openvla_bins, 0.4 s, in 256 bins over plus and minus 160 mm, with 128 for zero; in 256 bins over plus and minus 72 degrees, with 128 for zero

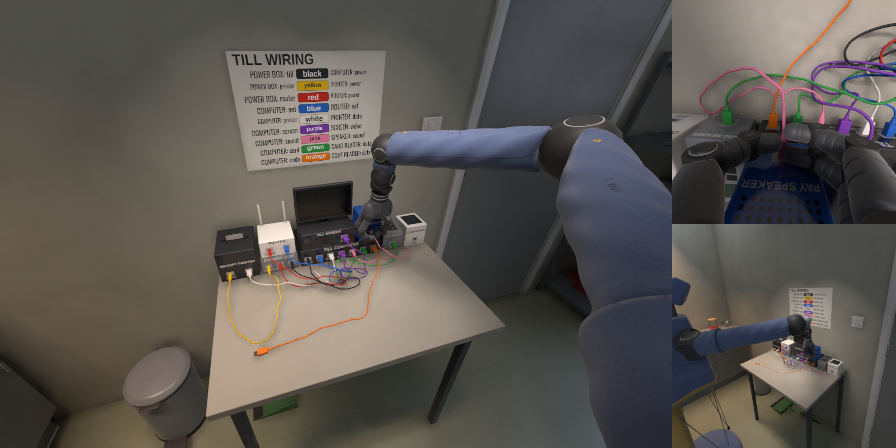R 139 47 1029, -4 76 65, -95 17 -25, 2, tips 0 -14 159, 15 9 160, -15 12 161. Base. Head -17 32. Camera 1501, 0 -84 -54

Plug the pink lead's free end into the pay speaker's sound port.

130 126 118 128 128 128 31 128 121 130 128 135 130 128 135 130 128 128 128 128 128
